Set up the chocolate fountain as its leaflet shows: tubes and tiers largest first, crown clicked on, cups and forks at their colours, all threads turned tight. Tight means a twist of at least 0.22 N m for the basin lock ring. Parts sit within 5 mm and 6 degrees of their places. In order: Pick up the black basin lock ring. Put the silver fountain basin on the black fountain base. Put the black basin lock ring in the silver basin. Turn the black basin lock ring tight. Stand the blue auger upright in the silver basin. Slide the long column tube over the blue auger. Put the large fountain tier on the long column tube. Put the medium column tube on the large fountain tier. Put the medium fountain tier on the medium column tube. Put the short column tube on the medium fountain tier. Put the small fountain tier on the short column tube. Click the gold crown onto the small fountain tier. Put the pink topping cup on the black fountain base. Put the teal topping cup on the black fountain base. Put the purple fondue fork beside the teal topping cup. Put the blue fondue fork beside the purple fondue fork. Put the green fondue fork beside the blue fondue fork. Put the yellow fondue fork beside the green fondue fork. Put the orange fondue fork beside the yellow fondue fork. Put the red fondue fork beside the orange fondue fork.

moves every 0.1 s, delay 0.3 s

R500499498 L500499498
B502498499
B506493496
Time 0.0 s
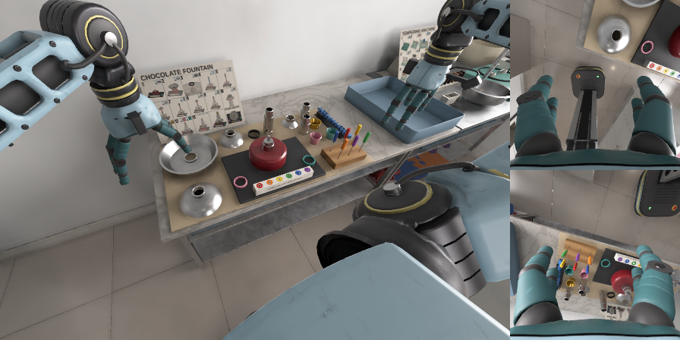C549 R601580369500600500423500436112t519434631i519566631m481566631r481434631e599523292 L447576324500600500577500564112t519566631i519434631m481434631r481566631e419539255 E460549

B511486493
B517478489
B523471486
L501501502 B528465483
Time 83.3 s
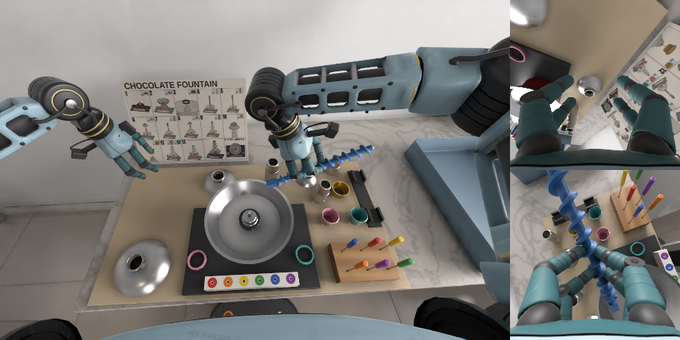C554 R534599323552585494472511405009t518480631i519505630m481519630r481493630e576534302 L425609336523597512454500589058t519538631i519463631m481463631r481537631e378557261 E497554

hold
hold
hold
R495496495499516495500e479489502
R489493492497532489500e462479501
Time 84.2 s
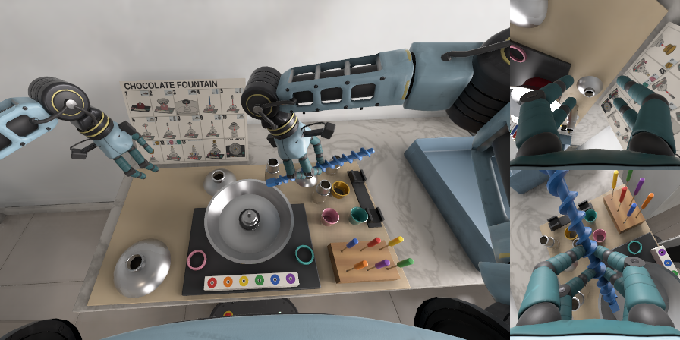C554 R532598321556581481453511412009t518480631i519506630m481519630r481493630e566530303 L425609336523597512454500589058t519538631i519463631m481463631r481537631e378557261 E497554

R483489488488550489500e485513504
R484491488487550491500e494511504
R484492489485550493500e507512503
R484493489484550495500e520513503
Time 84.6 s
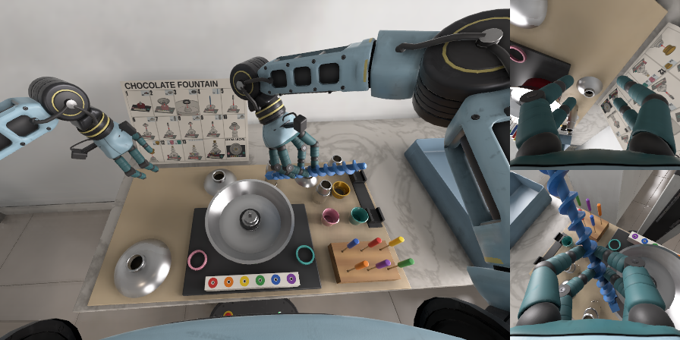C554 R525593317546569444415516450009t518480630i519506630m481519630r481493630e558533304 L426609336523597512454500589058t519538631i519463631m481463631r481537631e378557261 E497554

R486494490484550497500
R487495491484550500500
R488496491483551502500
R489497491483551504500
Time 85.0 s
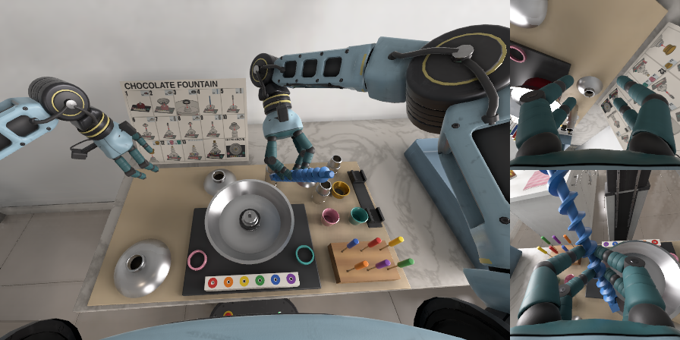C554 R518591313510555417402520501009t518480630i519505630m481519630r481493630e563536304 L426609336523597512454500589058t519538631i519463631m481463631r481537631e378557261 E497554

R489498491484551506500
R489499491485551508500
R488500490487551510500
R487501490488552512500e567514458
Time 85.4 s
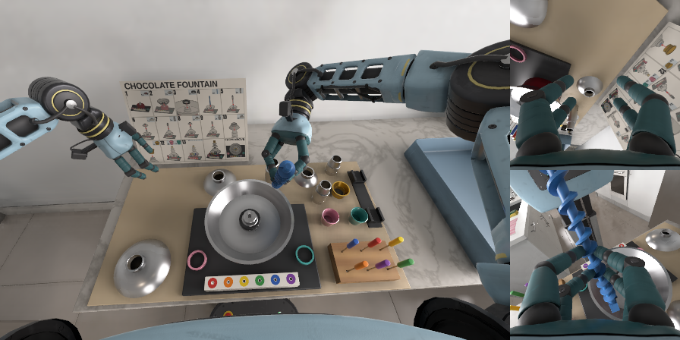C554 R512590310460538417417523551009t518480630i519506630m481519630r481493630e582538301 L425609336523597512454500589058t519538631i519463631m481463631r481537631e378557261 E497554

R485502489490552513500
R483502488492551514500t500507497i500493497m500487495r500509496
R482502488494548513500
R484504489496543512500
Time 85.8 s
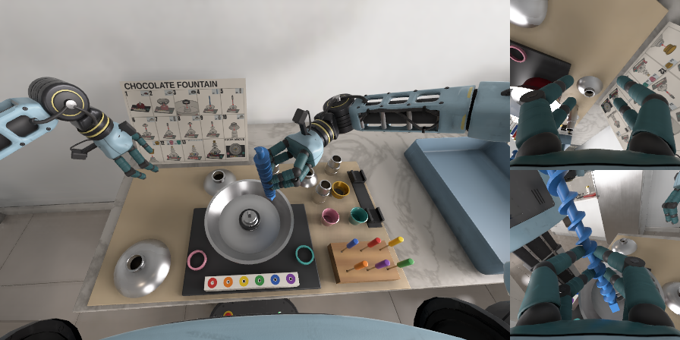C554 R506590308416520449455526585009t518480630i519505630m481519630r481493630e603542288 L425609336523597512454500589058t519538631i519463631m481463631r481537631e378557261 E497554

R489509491497533508500
R494513492499522505500
R497511494500512503500
R499506496
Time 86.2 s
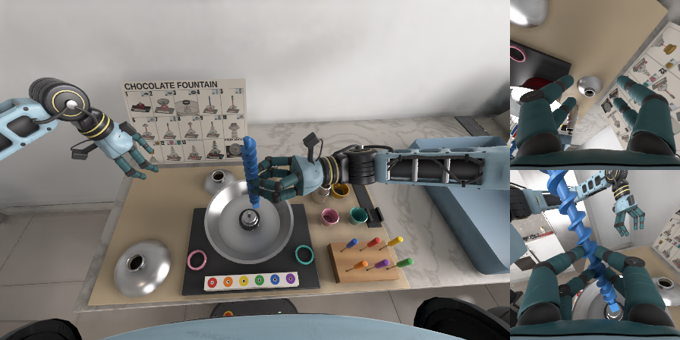C554 R499590307400504498500530595009t519480630i519506630m481519630r481493630e615556275 L425609336523597512454500589058t519538631i519463631m481463631r481537631e378557261 E497554

Rt500504499i500496498m500491497r500505498
hold
hold
hold
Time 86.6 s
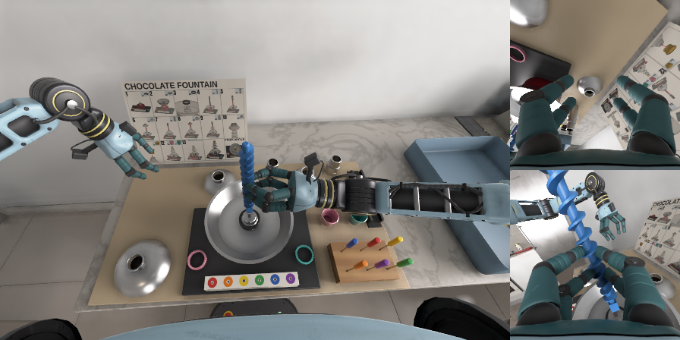C554 R498594306401500513512531594009t519480630i519506630m481519630r481493630e617562272 L425609336523597511454500589058t519538631i519463631m481463631r481537631e378557261 E497554

hold
R500500499499500499500
R498501500497498498500
R498503500
R498505500498498499500
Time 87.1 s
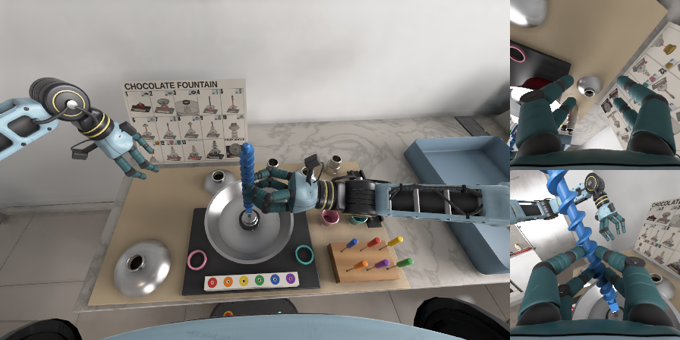C554 R498594306401500513513531594010t519480630i519506630m481519630r481493631e617562272 L425609336523597512454500589058t519538631i519463631m481463631r481537631e378557261 E497554

R499506499
R500507499
R501507499
R501507499
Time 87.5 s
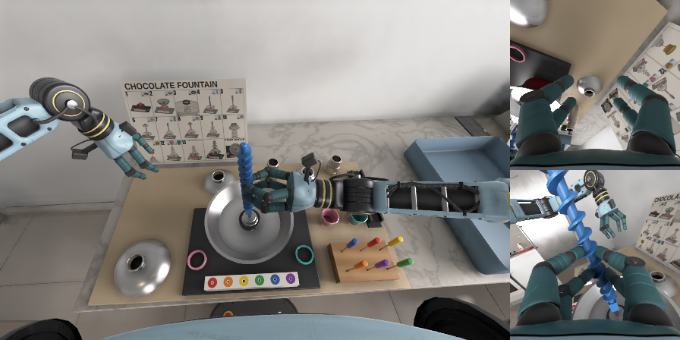C554 R497595306401502511511533594010t519480630i519506630m481519630r481493631e616561274 L425609336523597512454500589058t519538631i519463631m481463631r481537631e378557261 E497554

R500507499
R500507499
R500507499
R501507499
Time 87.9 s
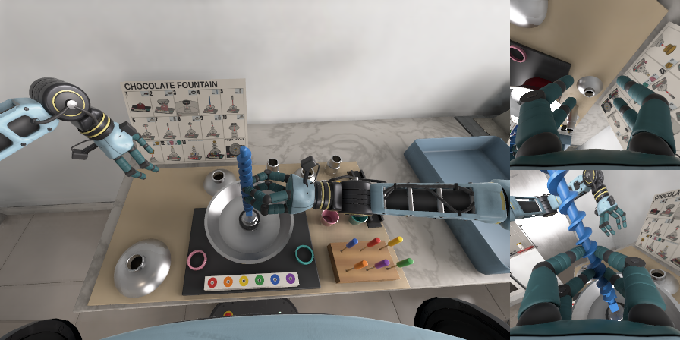C554 R497598306401502511511533594010t519480630i519506630m481519630r481493631e615562274 L425609336523597512454500589058t519538631i519463631m481463631r481537631e378557261 E497554

R500506499
R500506498
R500507498
hold
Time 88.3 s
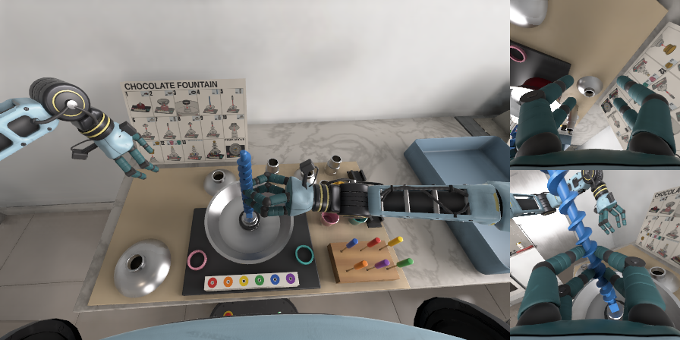C554 R497600306401502511511533594010t519480630i519506630m481519630r481493631e615563275 L425609336523597512454500589058t519538631i519463631m481463631r481537631e378557261 E497554

R500504499
R500499500t500506498i500495498m500490496r500508496
R500499500
hold
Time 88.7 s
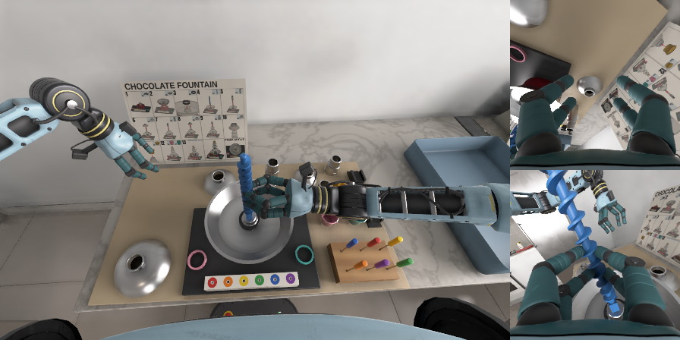C554 R497601306401502511511533594010t519479630i519506630m481518630r481493631e614564275 L425609336523597512454500589058t519538631i519463631m481463631r481537631e378557262 E497554

hold
hold
hold
R501500499t500503499i500497499m500495498r500504498 L511500500501501498500t500498500i500503500m500503500r500496500
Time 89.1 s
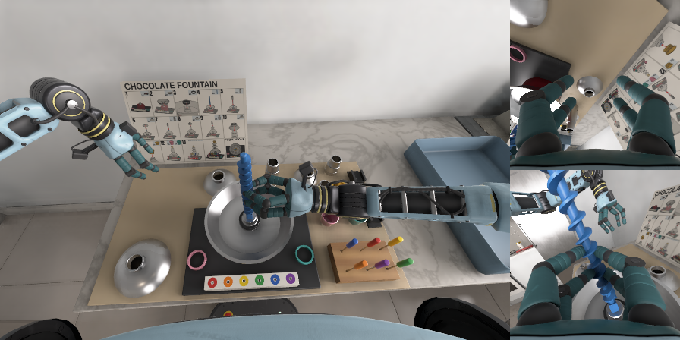C554 R497601306401502511511533594009t519480630i519506630m481519630r481493630e614564275 L425609336523597512454500589058t519538631i519463631m481463631r481537631e378557261 E497554

Rt500499500i500499500m500499500r500499500 L523501502502501496500t500492499i500512499m500512499r500488499
Rt500498500i500502500m500502500r500498500 L538502505503502494500t500497499i500505499m500505499r500495499
R503500499t500496500i500504500m500504500r500496500 L549502506504503492500t499500500i500499500m500499500r500502500
R511499498t500489500i500518500m500511500r500483500 L559502508505503490500t500503500
R522499497t500481501i500528501m500518501r500469500 L565503508506504488500
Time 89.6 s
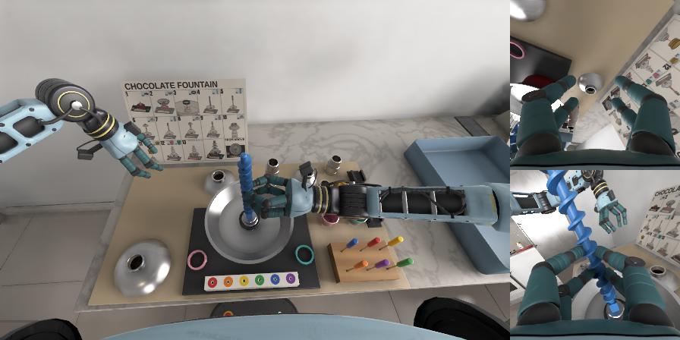C554 R497601306401502511511533594012t519478630i519506630m481519630r481492631e615564275 L431610337526596513455500590046t519532631i519470631m481470631r481530631e379558263 E497554

R532499496t500487501m500512501r500476500 L568503508506504488500i500498500
R540501496t500497501i500515500r500487500 L570503508506504487500
R548505497 L570503508506504487500
R554509500 L570504509506504487500e525514526
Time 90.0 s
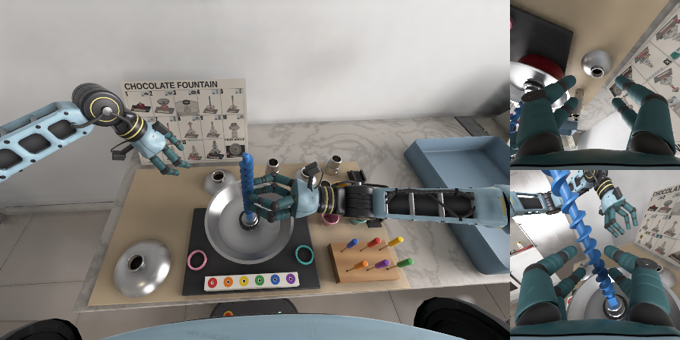C554 R503601306401502511511533594050t519462631i519529631m481534631r481468631e617561271 L452611340538591517459500591053t519535631i519466631m481466631r481535631e383561270 E497554

R560513502 L570504509506504487500e528512527
R562515505500498499500 L570504509506504487500e531515526
R555514507501488495500 L570504509506503487500e533517524
R543511509502476488500 L568504508505503487500
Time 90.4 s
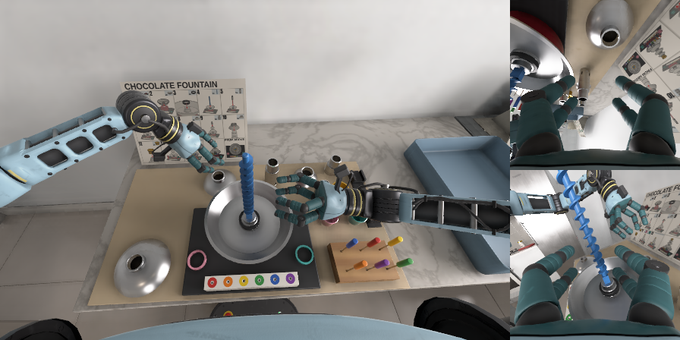C554 R520603306401502512512533594054t519465631i519535631m481535631r481465631e623558260 L475612343551584520464500593054t519535631i519465631m481465631r481535631e392566280 E497554

R530508511504465482500 L564504508505503487500
R521505513506458478500 L557504508504503488500
R515504513509454476500 L547503506504502490500
R511502513512453476500 L536502504503502493500
